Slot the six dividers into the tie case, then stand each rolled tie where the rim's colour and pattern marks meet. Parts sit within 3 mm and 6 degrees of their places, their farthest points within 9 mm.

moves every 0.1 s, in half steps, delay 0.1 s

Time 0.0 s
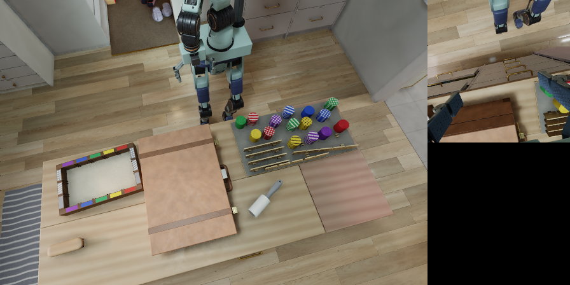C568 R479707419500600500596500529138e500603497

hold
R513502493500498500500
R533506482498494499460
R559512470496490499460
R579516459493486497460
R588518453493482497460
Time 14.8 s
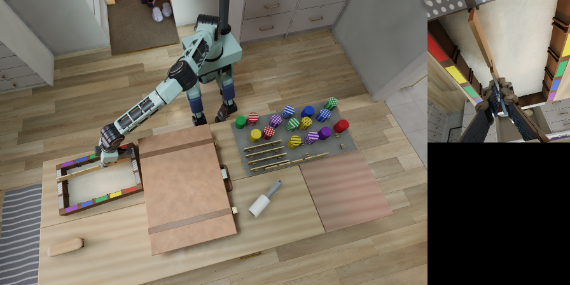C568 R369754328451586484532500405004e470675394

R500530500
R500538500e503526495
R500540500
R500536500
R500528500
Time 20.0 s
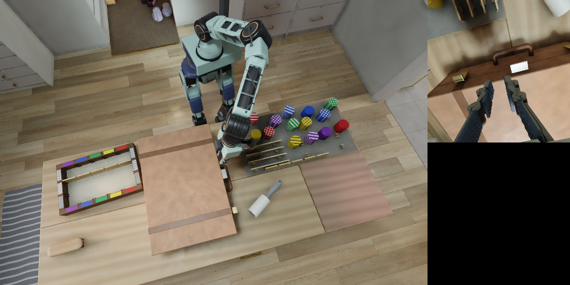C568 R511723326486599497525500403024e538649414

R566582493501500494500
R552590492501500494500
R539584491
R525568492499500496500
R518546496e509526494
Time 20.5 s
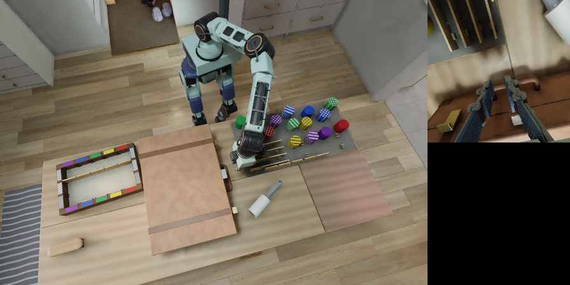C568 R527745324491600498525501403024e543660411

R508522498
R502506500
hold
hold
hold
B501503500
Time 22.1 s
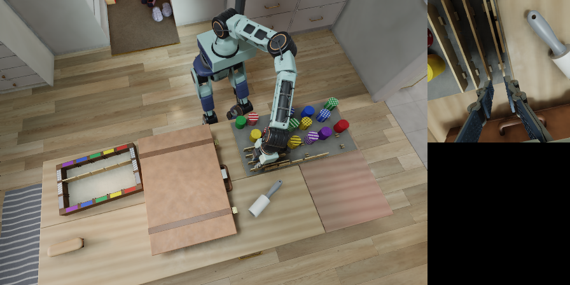C568 R553750330492600498525500403024e568663417

B506533502
B505530501
B505527501
B504522501
B503517501
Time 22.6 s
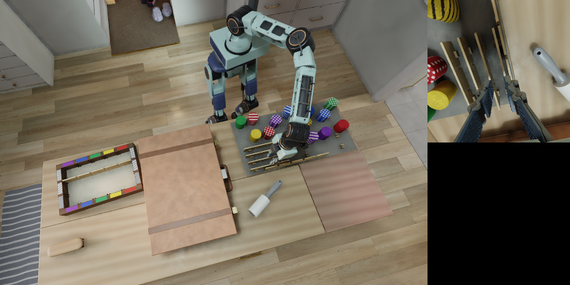C568 R571750335492600498526500403024e585663422

B502512501
B501506501
hold
hold
R520490499
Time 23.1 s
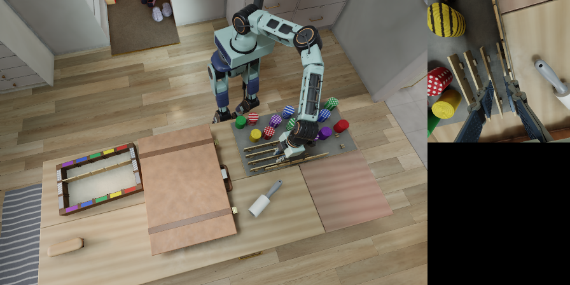C568 R577750336492600498526500404024e591663424

R547480499501500498500
R576474499501502494500
R590480498502502491500
R592502497502502491500
R578528498502502491500
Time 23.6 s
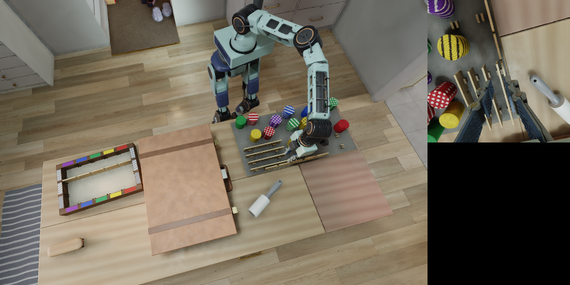C568 R592745336496600499525500403024e592664424

R553542500
R524542498501500496500
R506526499
hold
hold
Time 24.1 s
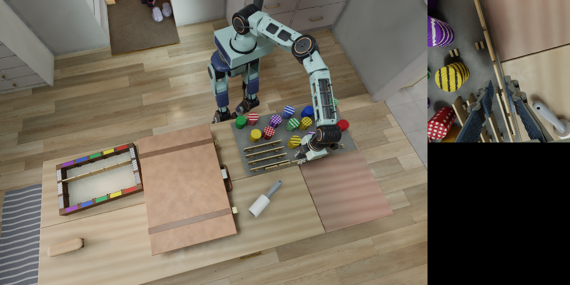C568 R604754335500600500525500403024e592671421

hold
R504512501
R507524504
R505536503
R500540502e509522502
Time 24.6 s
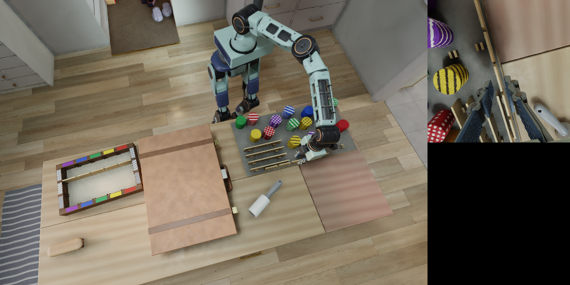C568 R604756336500600500525500403024e593672422

R498538500
R500530500
R500522500
R500514500
R500508500
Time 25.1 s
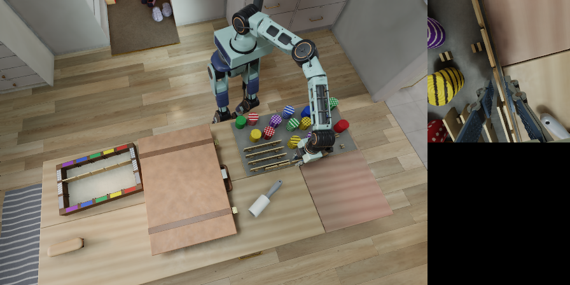C568 R604765336500600500525500403024e594676421

hold
hold
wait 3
R502498500
hold
hold
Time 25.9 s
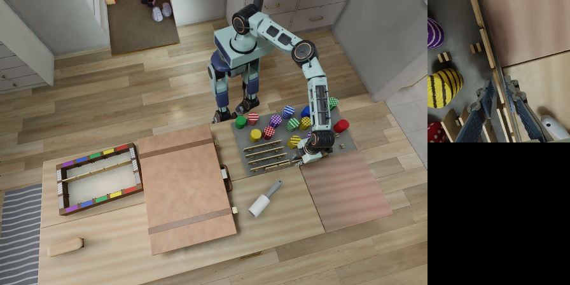C568 R605766336500600500525500403024e594677421

hold
R500500500500500500476
hold
hold
hold
hold
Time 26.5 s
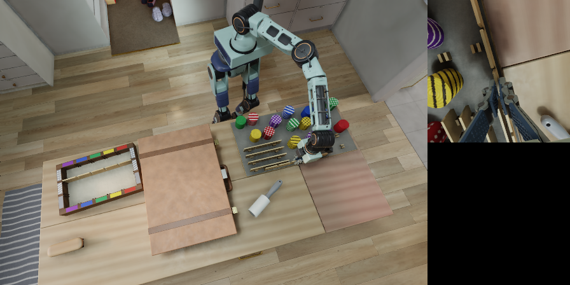C568 R605766336500600500525500403004e594677421

hold
R500490500
R500472500
R500448500
R500426500
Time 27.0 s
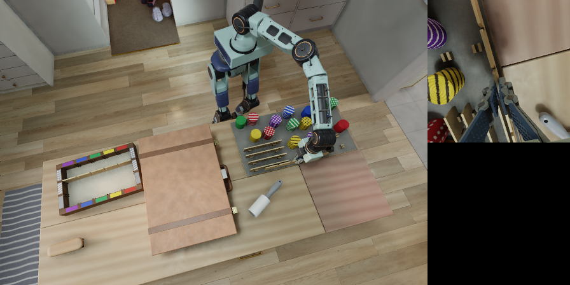C568 R605762336500600500525500403004e594675421

R492414500
R476410502
R455416500e488456509
R436426500500498500500
R424436501
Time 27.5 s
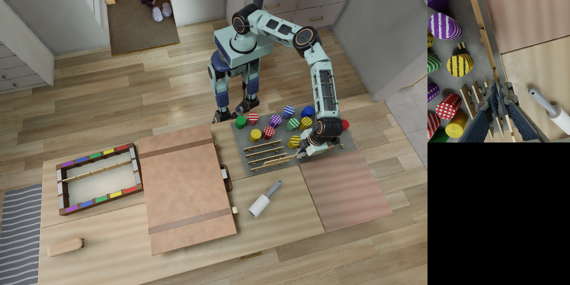C568 R598739336500600500525499403004e591664424

R416446501500498502500
R409452498
R407458499
R405460499500498500500
R406462501e466478494
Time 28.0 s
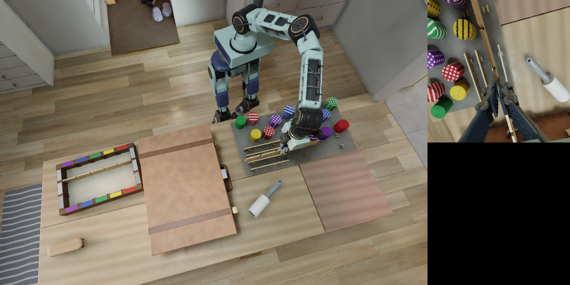C568 R573725336500600499526499404004e584652424

R406464501500498502500e465484490
R412466500e462484488
R424470499e465486490
R445478500500500500500e473492492
R467486499
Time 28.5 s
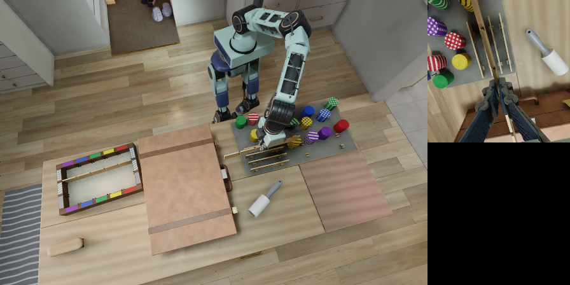C568 R550716337500600500528500404004e574646422

hold
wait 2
R500500500
hold
B500499500
B499497500
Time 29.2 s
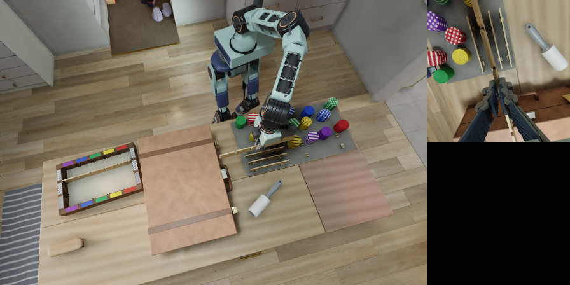C568 R547715337500600500528500404004e571646422

B499493500
B498490500
B497487500
B497485500
B496482500
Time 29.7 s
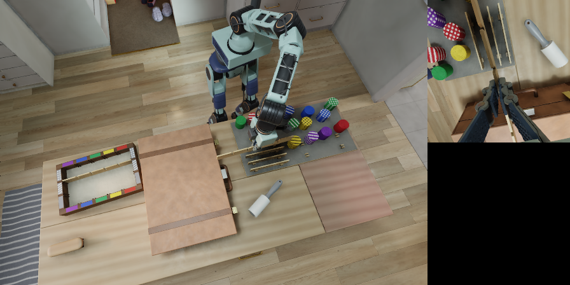C568 R543715336500600500528500404004e567646421

B496480500
B495477500
B495475500
B495473499
B494471499
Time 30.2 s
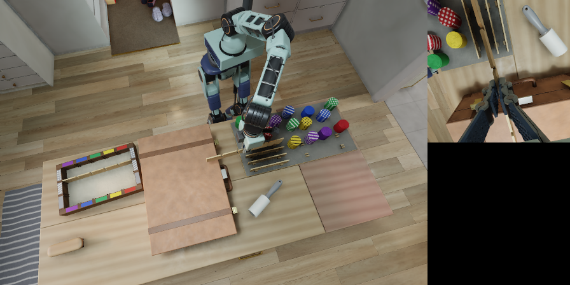C568 R532715333500600500528500404004e556646418

B493469500
B493467500
B493466500
B493464500
B493463500
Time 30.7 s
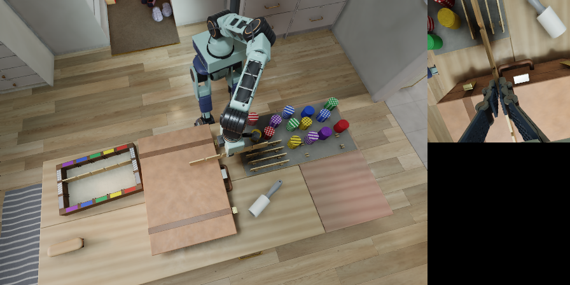C568 R514715328500600500528500404004e538646413

B493463499
B492462499
B492461500
B492461500
B492461500
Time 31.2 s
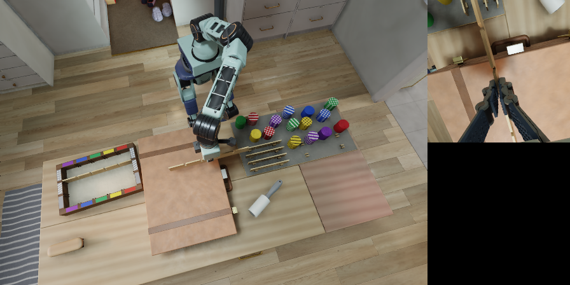C568 R493715323500600500527500404004e518646408

B492461500
B492462500
B492462499
B492463499
B493463500
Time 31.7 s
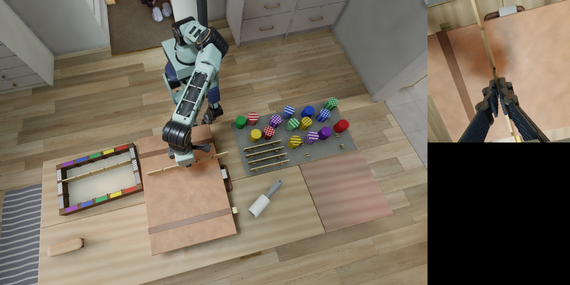C568 R472715318500600500527500404004e496646402

B493464500
B493466500
B493468500
B494470500
B494471500
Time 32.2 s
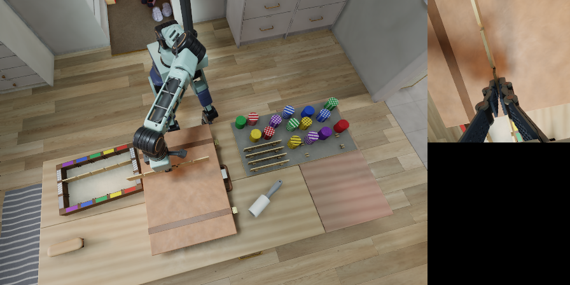C568 R453715313500600500527500404004e477646397

B495473500
B495476499
B495478499
B496480500
B497482500
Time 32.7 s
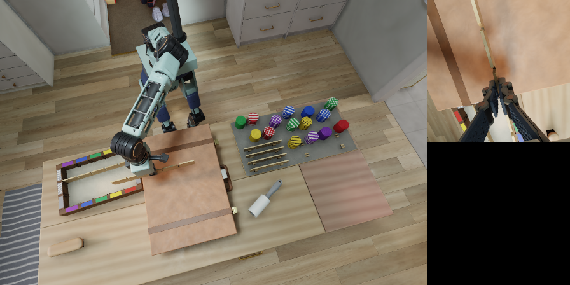C568 R438715309500600500527500404004e463646394

B497485500
B497488500
B498491500
B499494500
B499496500
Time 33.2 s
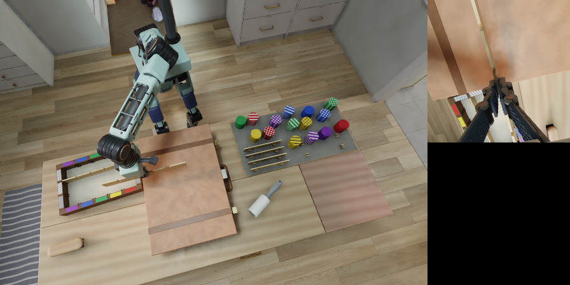C568 R430715307500600500527500404004e455646392

hold
hold
hold
R477498499
R451496499
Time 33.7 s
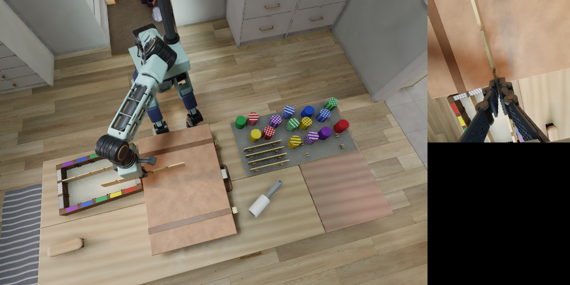C568 R430715307500600500527500404004e454646392

R426496499
R409496498500498500500
R399496497
R395498498500498500500
R397502497e442514479
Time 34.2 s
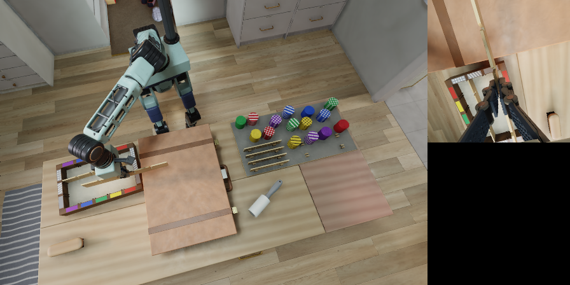C568 R409714307500600500528500404004e443646388

R397508497500498500500e441522477
R401518498
R403530500498498500500
R412548502498496500500
R423566504
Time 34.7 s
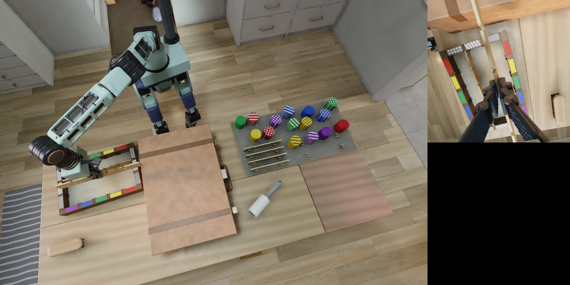C568 R381718307501600500530500405004e426651382

R439580504500498502500
R449588503
R462590505
R470586505e492540485
R482568504
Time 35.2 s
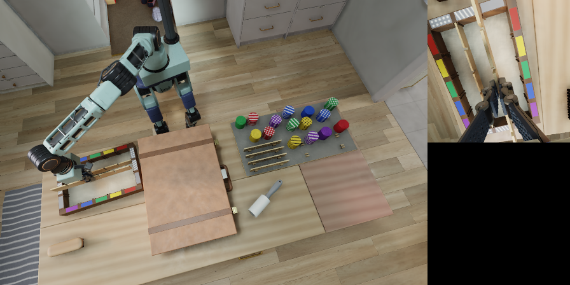C568 R364740308500600500532500405004e417661378

R492548502500498500500
R498522500
hold
hold
R499508496
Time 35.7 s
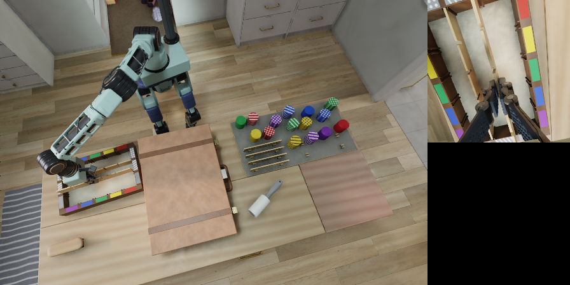C568 R362751309500600500532500405004e416666376

R496516493
R497520495
R498518499498500500500
R500522500
R502528500
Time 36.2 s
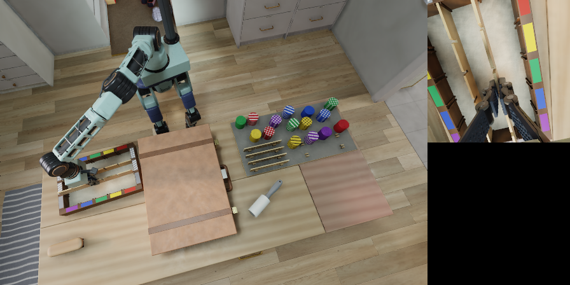C568 R361756308500600500532500405004e415668376

R500538500
R502544500
R502538500
R502528501
R500518502
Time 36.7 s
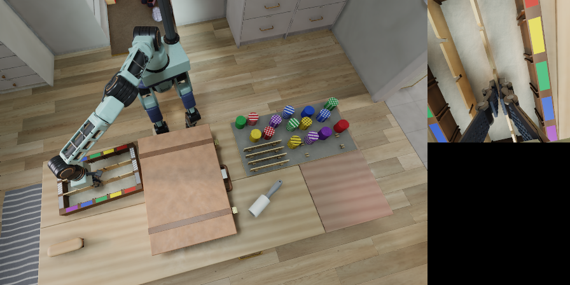C568 R361765308499600499532500405004e415672374

R500510500
R500504500
hold
R500500498500500500500
hold
hold
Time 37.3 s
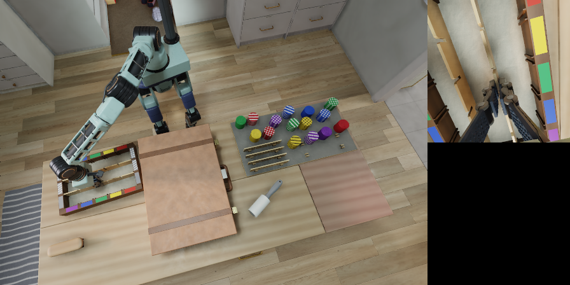C568 R361766308499600500532500405004e415673374

hold
R500500500
hold
hold
hold
R500500500500500500513
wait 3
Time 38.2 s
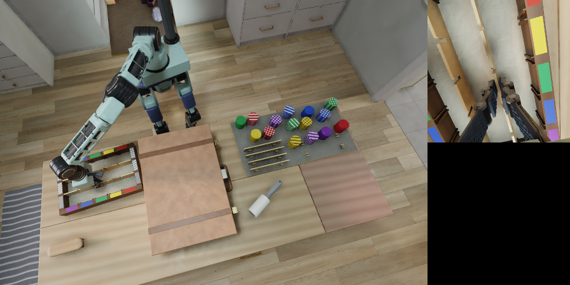C568 R361766308499600499532500405014e415673374

hold
R500488500
R500470500501500498500
R511450504501496498500
R526438506500490500505
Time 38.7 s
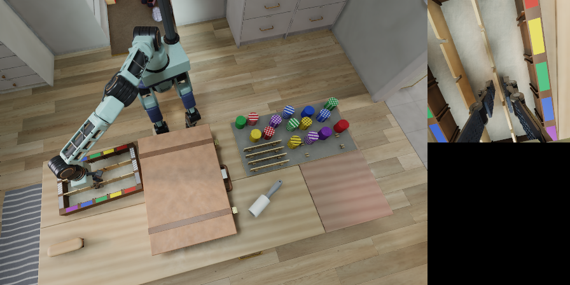C568 R362763308500600500533500405019e415672375

R551428509499482502500
R571430514499476504500
R582434518500472502500e577440529
R588436519500470502500e574442534
R588442517499468502500e565442540
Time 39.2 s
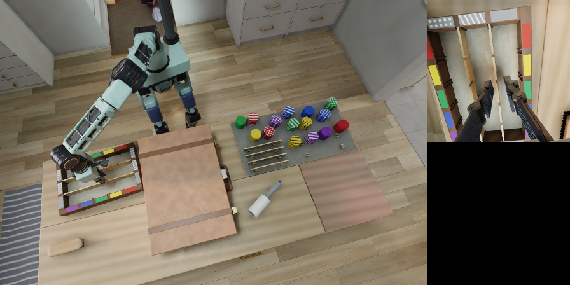C568 R377745311498600498549499413024e429655380

R588442519499466502500e559446544
R587444519500464502500
R584450517500464502500
R580456516499464502500
R579460514499464502500
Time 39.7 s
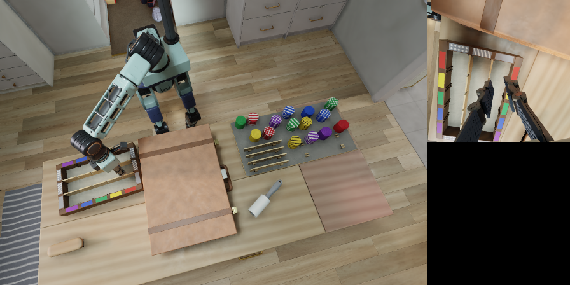C568 R400729315497600495575499434024e446640393

R579468514499464502500
R575476513498464500500
R575482515498462500500
R572488516496462501500e525478537
R571494514496464501500
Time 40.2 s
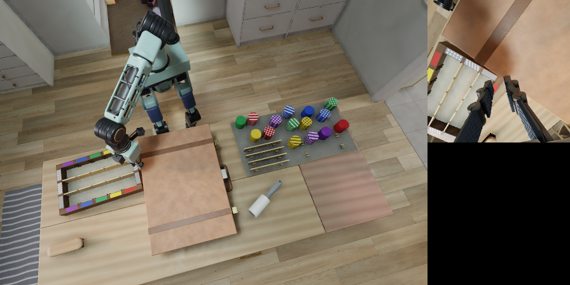C568 R422721319497600491593500464024e454630405

R569498513498466500500
R567500513498464500500
R567500513496464499500
R567498515496462499500
R565498514498464499500
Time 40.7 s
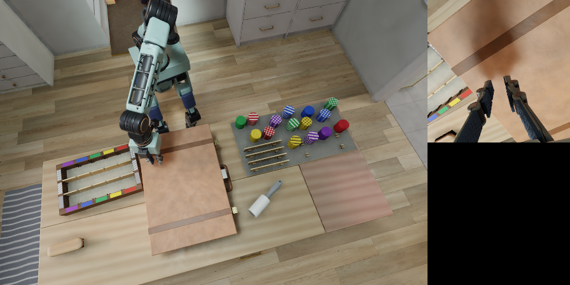C568 R441720323500599487600500498024e458625414

R565500514498464499500
R565502514496464499500
R565500514496464499500e508494517
R564500512498464499500
R565500514498464499500
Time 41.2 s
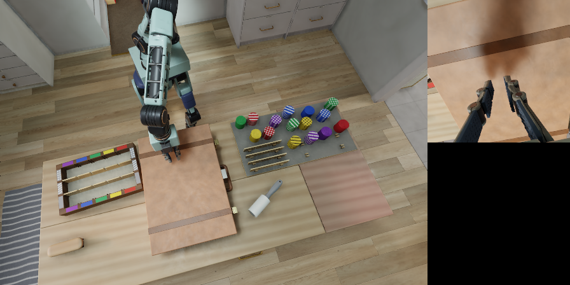C568 R459720326505599484594500533024e459622420

R563500514497462497500
R565500514497462497500
R566500511497464497500
R567498513497464497500
R569498515497464497500
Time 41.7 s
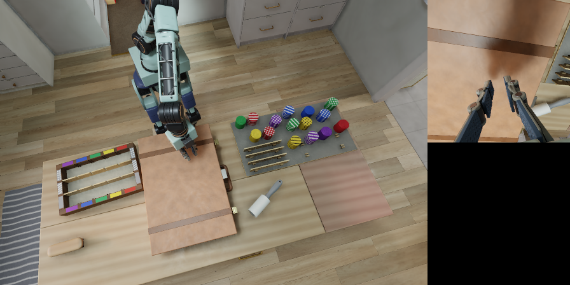C568 R478720330513598485577500564024e460621422

R572500516497464497500
R573502516497464497500e514508499
R575504515499464496500e518512496
R578510517499464496500e516514490
R578518517499464496500e518518488
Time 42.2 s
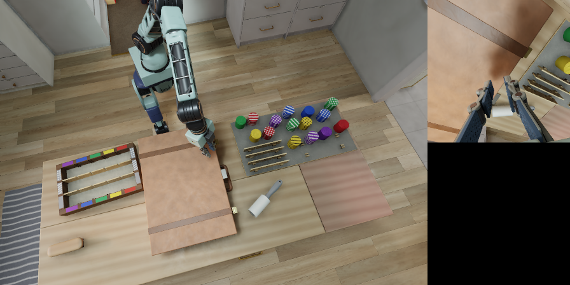C568 R498720334520597489550500586024e463623422

R580522516499464494500e521522485
R586528517499464494500
R591536520499462494500
R595540519499464496500
R597542519499466496500
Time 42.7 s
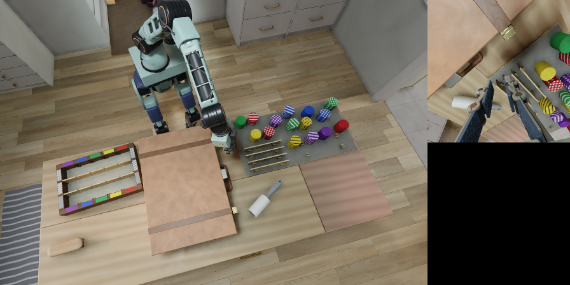C568 R521727338526596496517499599024e469630417

R597546521499466496500
R595550521499468494500
R590550518501472494500
R586552517501474496500
R567550513499480496500
